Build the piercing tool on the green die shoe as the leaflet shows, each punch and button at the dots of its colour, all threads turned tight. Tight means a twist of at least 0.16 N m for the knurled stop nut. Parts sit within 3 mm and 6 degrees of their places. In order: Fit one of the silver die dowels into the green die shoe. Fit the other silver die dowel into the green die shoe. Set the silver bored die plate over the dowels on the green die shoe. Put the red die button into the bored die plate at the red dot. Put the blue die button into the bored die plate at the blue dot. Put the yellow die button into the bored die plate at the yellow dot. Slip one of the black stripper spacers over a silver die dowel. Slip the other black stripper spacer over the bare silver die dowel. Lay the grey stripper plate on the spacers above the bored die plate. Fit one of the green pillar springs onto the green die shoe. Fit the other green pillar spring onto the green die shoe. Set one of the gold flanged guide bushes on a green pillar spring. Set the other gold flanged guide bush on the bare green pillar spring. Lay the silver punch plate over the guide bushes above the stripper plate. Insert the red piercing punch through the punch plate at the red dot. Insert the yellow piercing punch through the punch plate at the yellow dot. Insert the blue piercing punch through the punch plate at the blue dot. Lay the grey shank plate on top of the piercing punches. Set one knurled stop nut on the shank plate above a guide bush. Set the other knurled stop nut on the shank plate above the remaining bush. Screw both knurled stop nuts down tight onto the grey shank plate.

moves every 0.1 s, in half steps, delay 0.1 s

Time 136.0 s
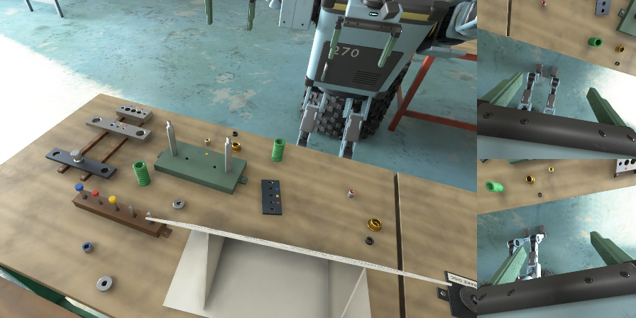C545 R495572458500600500405500530110e482536531 L576578415501600500404500529110e652534410

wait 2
R499500501
R496502504499502499500
R494502506499504499500
R492502509499506496500e497510511
R490504510499508496500e499510516
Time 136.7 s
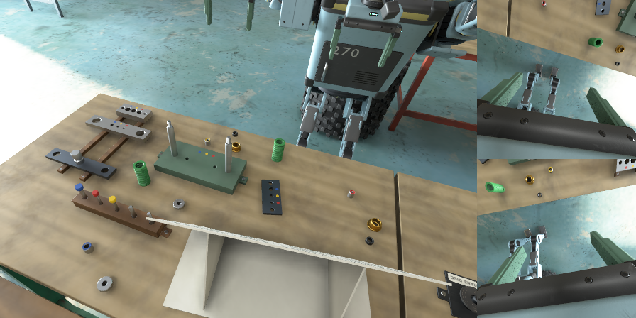C545 R494573459501600499405501532110e481538533 L576578415500600500404500529110e652534410

R487506510497508494500e497514517
R486508512497508494500e495520517
R486508514497510494500e493524518
R486512514496510493500e493528518
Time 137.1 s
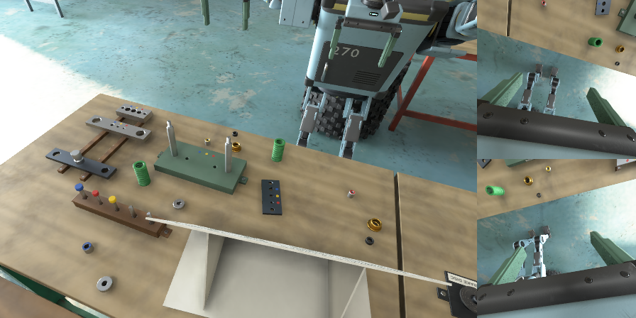C545 R491574461505600497408506538110e480542537 L576578415500600500404500529110e652534410

R487514513496510490500e492532520
R489516511496510490500e492536517
R492518509496510490500e490540513
R496520507497510489500e490542510
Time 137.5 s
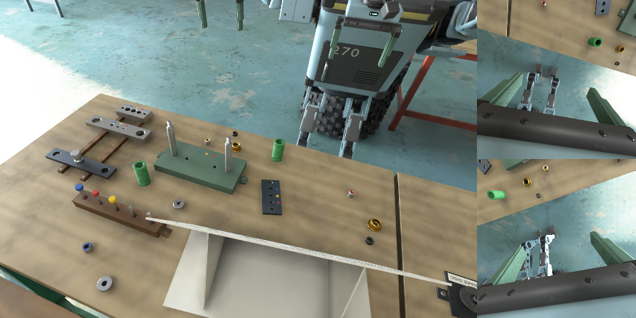C545 R488578464513599492412515545110e478550541 L576578415500600500404500529110e652535410

R496520504497508489500e490542507
R499522501497506489500
R504522496498504487500e489544497
R508524491498504487500e489546492
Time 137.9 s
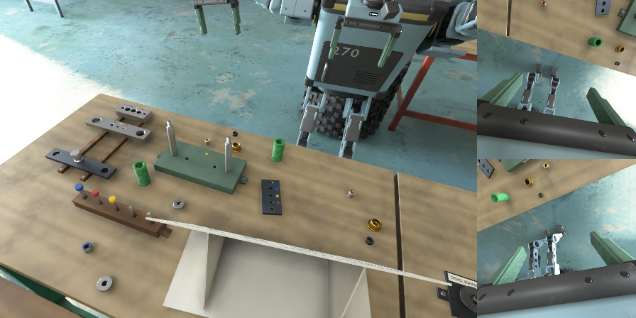C545 R488582465520597489416523549110e476559541 L576578415500600500404500529110e652534410

R513524487498502487500e488546486
R517522483497500489500e487546476
R521518478498498490500e488542472
R525516474500496492500e490538465
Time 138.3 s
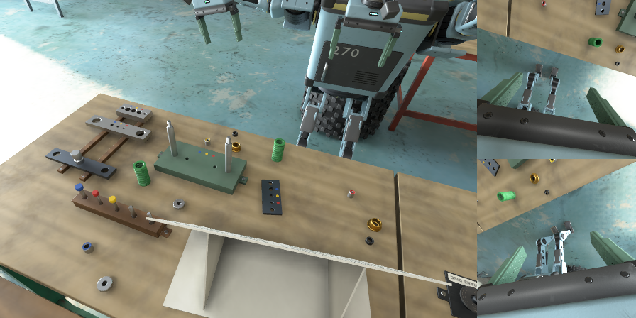C545 R491587461529595487419531549110e474569537 L576578415500600500404500529110e652534410

R528514471501494493500e490532459 Le501498501
R531510468500492494500e490526456
R535504467500492497500e491518452
R536502468501492499500e494514449
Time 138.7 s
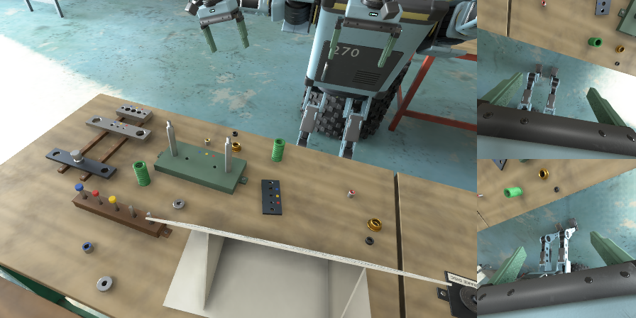C545 R497590455534593489418535545110e472575527 L576578415501600500404500529110e652534411

R536498468501490501500e495506451
R536496468501490504500e498498445
R535492470503490506500e499490446
R535492473502490507500e502486446
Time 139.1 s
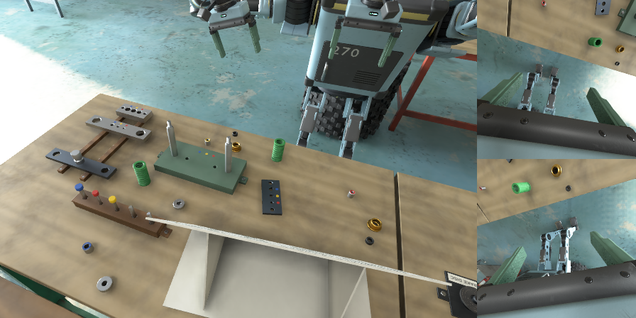C545 R506589447532594494414532539110e471575515 L576578415500600500404500529110e652534411

R534488474502490510500e502482452
R531488477503492511500e504474456
R528486480502494513500e505474460
R525486483502494513500e507472462
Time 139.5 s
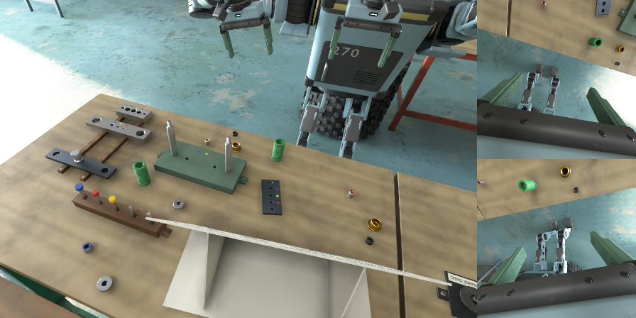C545 R512586442524597497409524535110e472570505 L576578415501600500404500529110e652534411

R524486484502494513500e508468463
R520484486500494514500e508468469
R517484488500496514500e510466473 Le501496501
R515488490500498514500e511466477
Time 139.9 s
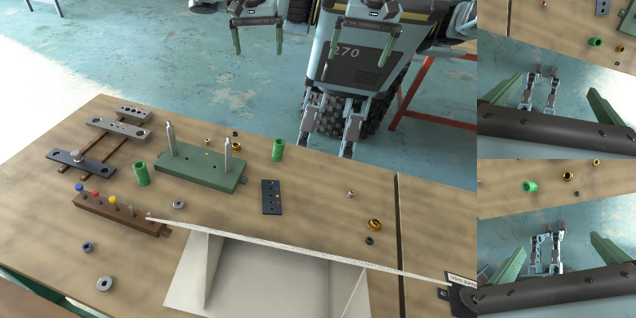C545 R516583439515599499406515531110e474563498 L575577415500600500404500529110e652534411

R513490493502498513500e511468480
R510486493500498511500e510470484
R507488496500500511500e510476484
R506492497502500510500e507480490
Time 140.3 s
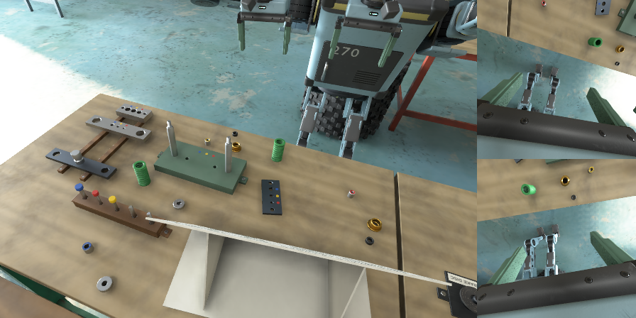C545 R519581437506600500405506530110e476556495 L576577415500600500404500529110e652534411

R506494497500500508500e507482493
R503494497
R501496499500500503500
hold
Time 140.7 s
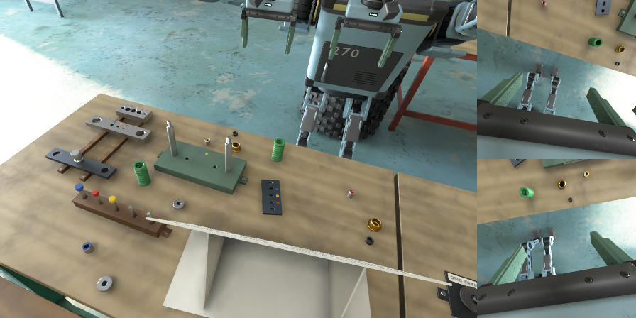C545 R520579437500600500405500530110e477554493 L576578415500600500404500529110e652534411

hold
R500500500
B501499500
B504495499
B508490499
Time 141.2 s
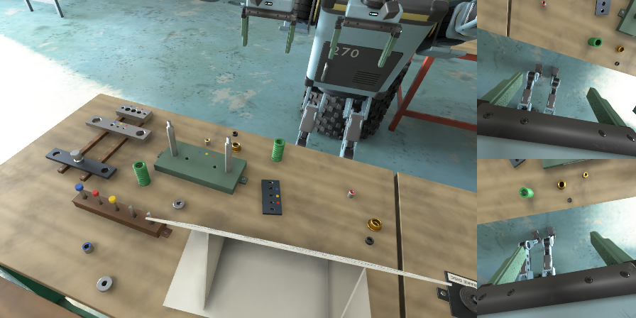C545 R519579437500600500405500530110e476554493 L575577414500600500404500529110e651534410

B512486498
R496502499500500500500 B515482498
B519478497
B522474497
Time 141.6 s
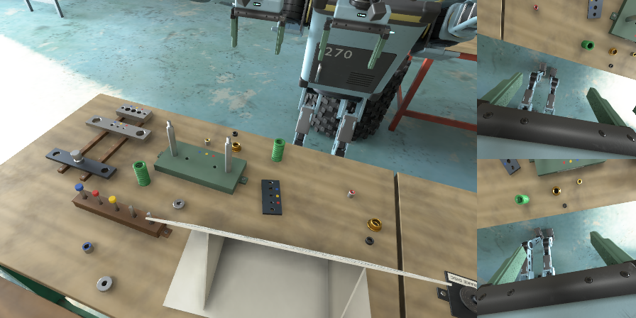C545 R510579433500600500405500531110e467554490 L565578411500600500405500530110e641534406

B524471496
B526468496
B528466495
B530464495
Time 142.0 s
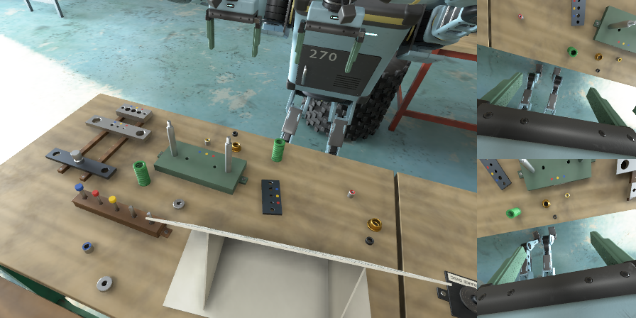C545 R492579428500600500405500532110e450554485 L547578405500600500405500531110e623534399

B530463495
B531462495
B531462495
B531463495
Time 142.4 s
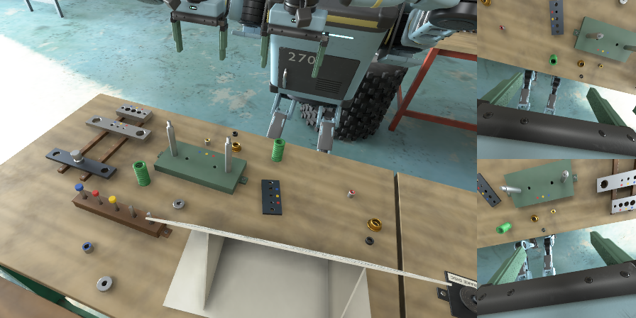C545 R469579421500600500406500534110e430554480 L523578397500600500405500533110e602534391

B531464495
B529465496
B527467496
B525469496
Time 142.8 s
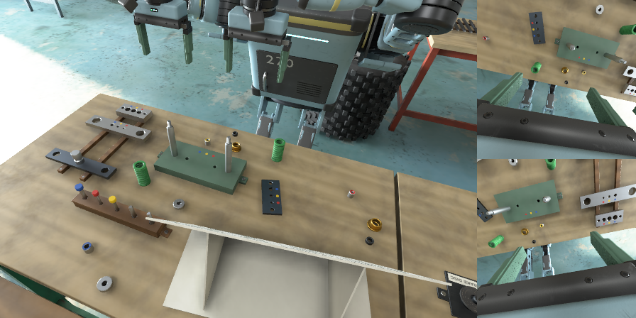C545 R452579416500600500406500535110e412554475 L506578391501600500406500534110e582534384

B523472496
B520476497
B517480497
B514483498
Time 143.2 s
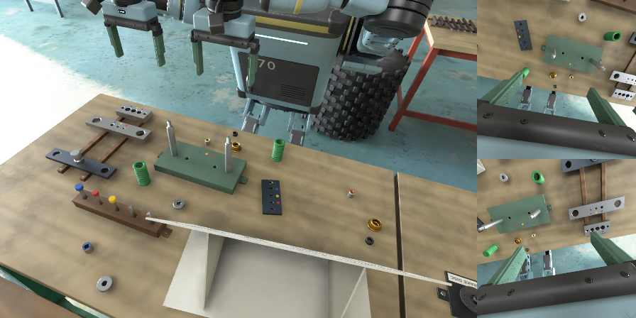C545 R438579412500600500407500536110e398554471 L492578387501600500406501535110e568534379

B510488498
B507492499
hold
hold
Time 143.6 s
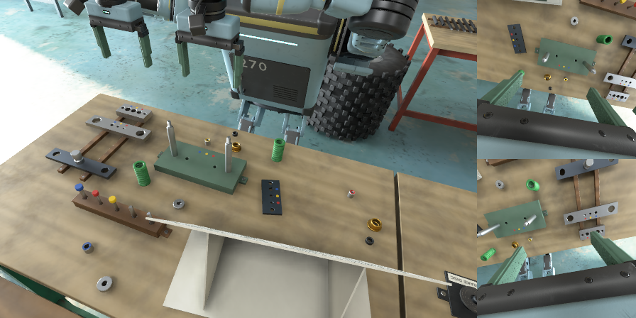C545 R432579411500600500407500536110e394554470 L487578385501600500406501535110e563534377

hold
hold
hold
hold
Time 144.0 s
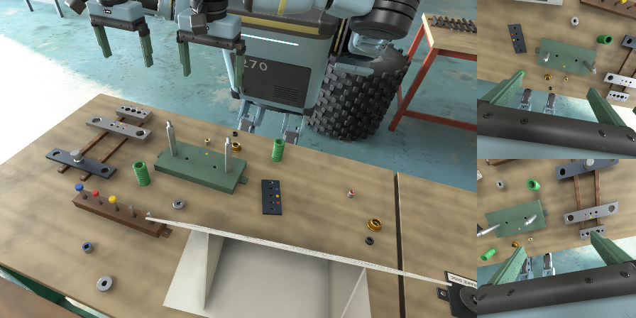C545 R433579411500600500407500536110e394554470 L487578386500600500406500535110e563534377

hold
hold
R503514483500496500460 L517512497500502500460
R504532462500490500460 L538528492500504500460
R508550435500486500460 L565544485500508500460
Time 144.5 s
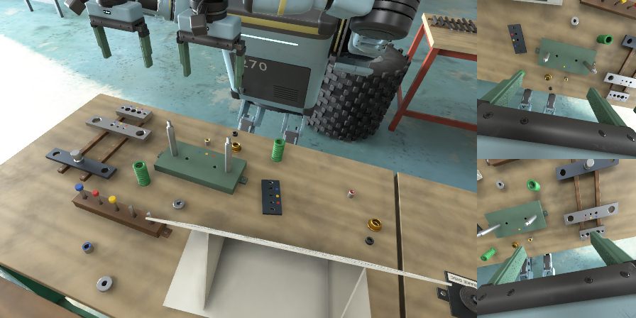C545 R433581409500600500406500534096e394555467 L489579386501600500407501536102e567535375

R510562415500482500460 L583556483500510500460
R510570409500480500460 L590562482500510500460e589530469
R509572408500478500466 L592562483500510500466e593530476
R510572407500478500500 L593562485500510500500e593534482
